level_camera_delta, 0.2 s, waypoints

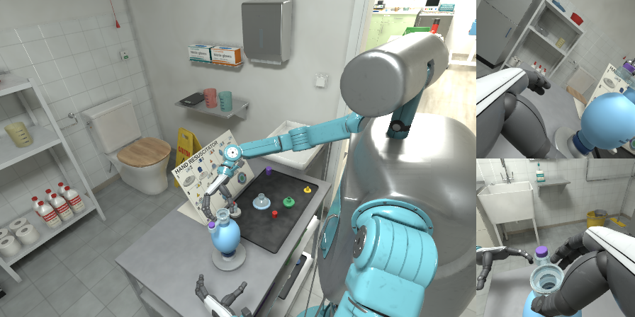R -105 687 654, 25 73 -64, -93 0 -37, 57, tips 16 11 125, 22 82 125, 4 82 125. L -105 813 477, 18 17 97, 98 0 -19, 96, tips 15 25 115, 21 -119 116, 4 -120 117. Base. Camera 936, -4 57 82, 100 7 0

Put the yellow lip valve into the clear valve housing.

R497485508500500500501t501500500i500500500m500500500 L500500500t500500500i500500500m500501500 B500500500
